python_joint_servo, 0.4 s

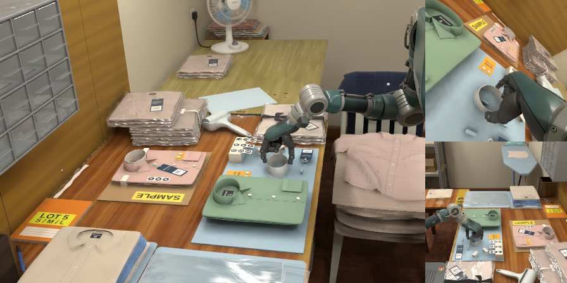R joints 0 33 -16 119 15 -73 29, 463 -195 39, 0 -1 -100, 100 0 0, 41, tips 15 8 125, 15 85 126, 6 44 74, -10 40 66, -21 39 60. Torso joints 732. Base. Camera 252 1229 796, 25 -87 -43, -97 -25 -7
arm.servo_j([-0.005, 0.583, -0.279, 2.077, 0.254, -1.277, 0.510])
arm.gripper.move(0.041)
arm.move_thumb(0.015, 0.008, 0.125)
arm.move_index(0.015, 0.085, 0.126)
arm.move_middle(0.006, 0.044, 0.074)
arm.move_ring(-0.010, 0.040, 0.066)
arm.move_little(-0.021, 0.039, 0.060)
torso.move(0.732)
base.move(0.000, 0.000, 0.000)

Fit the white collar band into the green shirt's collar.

arm.gripper.move(0.025)
arm.move_thumb(0.015, 0.013, 0.125)
arm.move_index(0.015, 0.080, 0.126)
arm.move_middle(0.006, 0.044, 0.070)
arm.move_ring(-0.010, 0.040, 0.062)
arm.move_little(-0.020, 0.039, 0.057)
